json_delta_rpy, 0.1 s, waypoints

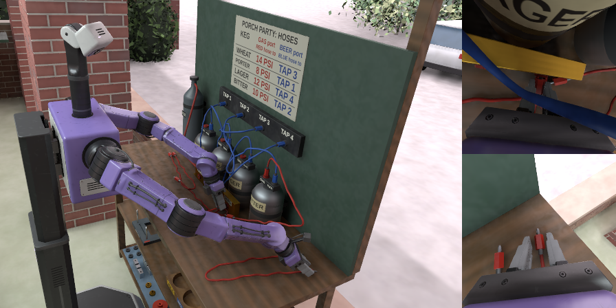R 654 -580 25, 64 -29 -71, -42 -91 0, 31. L 547 -132 38, 24 -25 -94, 1 -97 26, 18. Base. Camera -166 -1292 984, 48 75 -45, 86 -50 8

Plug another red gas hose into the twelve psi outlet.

{"right": {"position": {"x": 1.0, "y": -0.5, "z": -5.8}, "rotation": {"roll": -0.1, "pitch": 0.0, "yaw": -0.1}}, "left": {"position": {"x": 14.0, "y": 0.3, "z": -1.8}, "rotation": {"roll": -0.1, "pitch": -1.7, "yaw": 0.4}, "grip": 0.00}, "base": {"forward": 0.1, "left": 0.0, "turn_left": 0.0}}
